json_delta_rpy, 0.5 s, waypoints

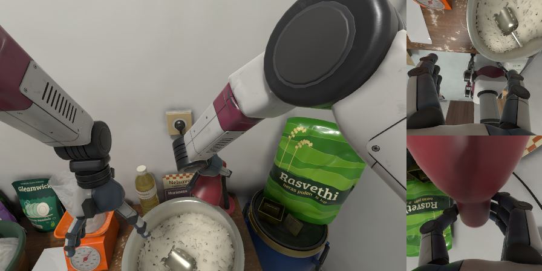R 784 -124 289, 54 -42 -73, 68 73 9, 50, tips 0 -35 145, 23 34 147, 0 33 147, -23 33 147. L 572 166 309, -24 0 -97, 0 -100 0, 126, tips 0 76 145, 23 -74 147, 0 -74 147, -23 -74 147. Camera 320 -12 728, 83 -12 -54, -14 -99 0

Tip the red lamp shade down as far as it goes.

{"right": {"position": {"x": -0.9, "y": 1.8, "z": -1.0}, "rotation": {"roll": -3.0, "pitch": 0.5, "yaw": 2.0}, "grip": 0.33, "thumb": {"thumb_x": 0.0, "thumb_y": 2.4, "thumb_z": -0.5}, "index": {"index_x": 0.0, "index_y": -1.1, "index_z": -0.1}, "middle": {"middle_x": 0.0, "middle_y": -1.0, "middle_z": 0.0}, "ring": {"ring_x": 0.0, "ring_y": -1.0, "ring_z": 0.0}}, "left": {"position": {"x": 0.1, "y": -0.1, "z": 0.2}}}
